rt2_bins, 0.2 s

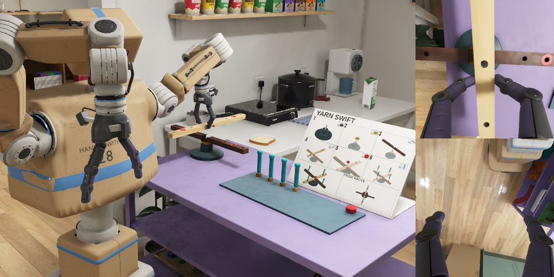R 372 -288 326, 0 0 -100, 0 100 0, 126, tips 0 -74 146, 0 74 147. L -64 692 151, 2 14 -99, 99 -14 0, 23, tips 0 21 145, 0 -19 146. Base. Camera 1021 -933 705, -52 80 -30, 83 55 1

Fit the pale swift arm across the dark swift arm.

0 128 128 128 128 128 128 0 128 128 128 128 128 128 116 134 119 129 128 117 238 128 128 128 128 128 128 128 128 128
